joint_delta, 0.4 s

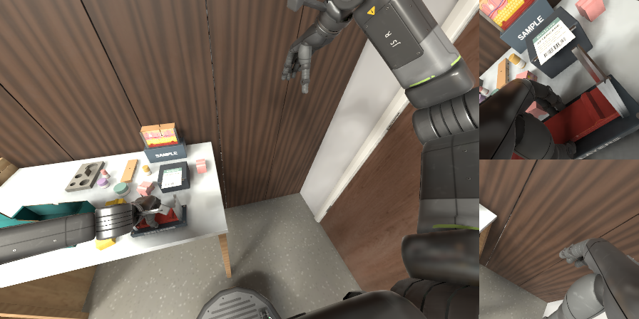R joints 108 49 -66 86 -104 98 -147, 524 -294 1283, 0 0 -100, 100 0 0, 96, tips 15 -12 123, 21 106 124, 4 106 125, -13 107 122, -28 104 102. L joints 87 55 -116 123 30 -62 91, 428 206 880, 1 0 -100, -100 0 -1, 43, tips 15 -19 125, 23 -76 126, 6 -76 125, -10 -43 56, -22 -42 51. Torso joints 338. Base. Camera 80 -20 1435, 71 -18 -68, -24 -97 0

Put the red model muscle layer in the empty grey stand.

L502501501502503499498508t500506500i500496500m500495500r500502503l500501501 B500500500
